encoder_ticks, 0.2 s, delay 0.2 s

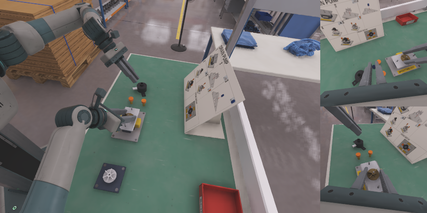R joints 75 15 -77 115 -128 65 38, 556 184 74, 34 66 -67, 89 -45 0, 45. L joints 93 80 -82 139 -114 70 53, 543 355 142, 66 -13 -74, -19 -98 0, 13. Torso joints 565. Base. Camera 714 -188 590, -4 66 -75, 98 16 8
2896,2215,1168,3360,591,2784,2476,45,3105,2962,1120,3635,753,2840,2651,13,565,0,0,2048

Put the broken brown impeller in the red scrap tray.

2909,2216,1178,3364,606,2794,2478,39,3105,2962,1120,3634,753,2841,2652,0,565,0,0,2048
